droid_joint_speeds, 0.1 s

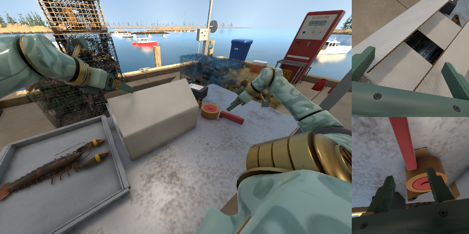R joints 143 124 -101 94 -125 102 118, 331 -681 855, 49 0 -87, -2 100 -1, 52. L joints 121 -12 -87 46 -82 56 -31, 640 -238 1026, 25 -75 -61, -95 -31 0, 110. Torso joints 161. Base. Head -49 38. Camera 207 -66 1205, 51 -60 -61, -76 -65 0

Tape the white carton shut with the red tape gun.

[0.19, 0.06, -0.42, -0.03, 0.01, -0.38, 0.17, 0.52, -0.20, 0.00, -0.08, 0.07, -0.07, -0.21, 0.06, 0.00, -0.006, 0.000, 0.000, 0.00, 0.00, 0.00]
